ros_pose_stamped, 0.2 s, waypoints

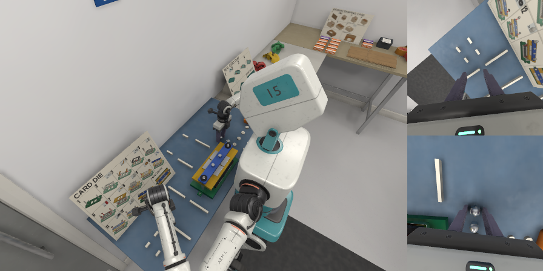R 375 -234 894, 0 0 -100, -12 -99 0, 44. L 312 385 1001, 0 0 -100, 87 -50 0, 50. Base. Camera 39 569 1896, 33 -57 -75, -86 -51 2
right_pose: {position: {x: 0.3746, y: -0.2343, z: 0.8941}, orientation: {x: -0.998, y: 0.061, z: 0.000, w: 0.001}}
right_gripper: {position: 0.0439}
left_pose: {position: {x: 0.3117, y: 0.3850, z: 1.0015}, orientation: {x: -0.866, y: -0.500, z: -0.002, w: 0.001}}
left_gripper: {position: 0.0503}
base: {forward: 0.0000, left: 0.0000, turn_left: 0.000}

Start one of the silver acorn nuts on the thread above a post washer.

right_pose: {position: {x: 0.3746, y: -0.2343, z: 0.8943}, orientation: {x: -0.998, y: 0.061, z: 0.000, w: 0.001}}
right_gripper: {position: 0.0039}
left_pose: {position: {x: 0.3119, y: 0.3848, z: 1.0017}, orientation: {x: -0.866, y: -0.500, z: -0.002, w: 0.001}}
base: {forward: -0.0001, left: 0.0000, turn_left: 0.000}
